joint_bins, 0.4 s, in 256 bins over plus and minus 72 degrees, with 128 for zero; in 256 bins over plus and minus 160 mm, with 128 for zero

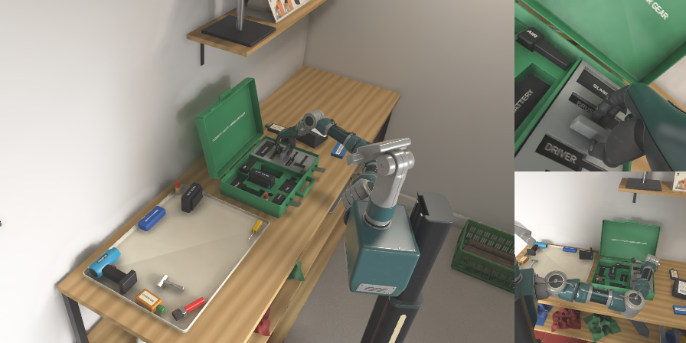R joints 122 116 -109 77 84 -61 -14, 293 -720 79, 1 3 -100, 90 -43 -1, 24, tips 15 27 124, 24 66 125, 7 67 126, -10 41 65, -21 40 60. Torso joints 623. Base. Camera 384 950 1284, 1 -78 -62, -100 -7 7

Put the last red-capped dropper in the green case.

128 128 129 128 128 127 128 63 128 128 128 128 128 128 128 128 128 128 128 128 128 127 128 128 128 128 128
